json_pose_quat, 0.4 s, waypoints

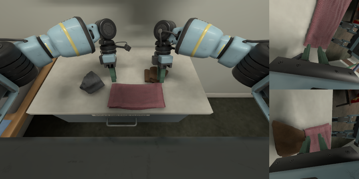R 511 -129 849, -46 -4 -89, -88 -11 46, 27. L 514 102 852, -45 -6 -89, -88 -11 45, 25. Base. Head 0 58. Camera 198 0 1251, 53 0 -85, 0 -100 0
{"right": {"position": [0.511, -0.129, 0.849], "rotation": [0.172, 0.726, -0.645, -0.162], "gripper": 0.027}, "left": {"position": [0.514, 0.102, 0.852], "rotation": [0.178, 0.729, -0.644, -0.151], "gripper": 0.025}, "base": [0.000, 0.000, 0.000], "head": [-0.002, 1.013]}

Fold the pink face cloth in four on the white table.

{"right": {"position": [0.508, -0.123, 0.863], "rotation": [0.124, 0.811, -0.555, -0.136]}, "left": {"position": [0.497, 0.089, 0.861], "rotation": [0.146, 0.814, -0.556, -0.085], "gripper": 0.031}}
